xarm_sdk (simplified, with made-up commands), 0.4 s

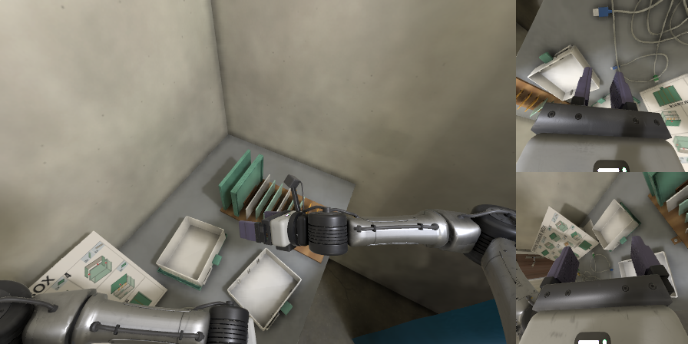R 469 -132 305, 64 57 -52, 27 -79 -54, 85. L 288 3 165, 0 0 -100, 23 97 0, 32. Base. Head -23 51. Camera 230 -30 820, 58 -25 -77, -39 -92 0
right.set_servo_cartesian([469.4, -131.8, 305.0, -133.6, -41.3, -15.8])
right.set_gripper_position(769)
left.set_servo_cartesian([288.5, 2.9, 165.2, -180.0, -0.1, 166.6])
left.set_gripper_position(287)
base.move(0.0, 0.0, 0.0)
head.move(-23.1, 50.8)

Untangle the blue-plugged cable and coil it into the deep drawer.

right.set_servo_cartesian([472.9, -107.7, 289.9, -140.2, -54.9, -2.2])
left.set_servo_cartesian([274.6, 3.5, 147.1, -180.0, -0.1, 150.0])
base.move(0.1, -0.1, 0.0)
